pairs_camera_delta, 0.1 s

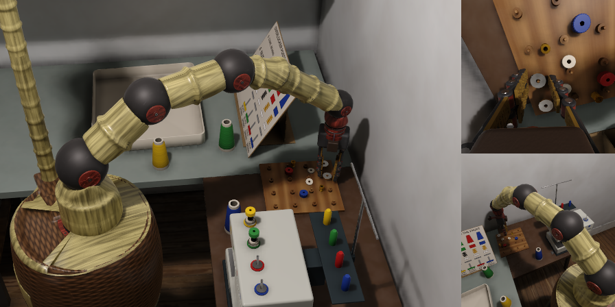R 310 57 2098, -1 73 69, -99 -12 11, 35. Base. Camera 1521, 0 -73 -69

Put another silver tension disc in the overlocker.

position x=+1 y=+5 z=+5 rotation rx=+0.0 ry=+0.1 rz=-0.1 | base forward=+0 left=+0 turn_left=+0.0
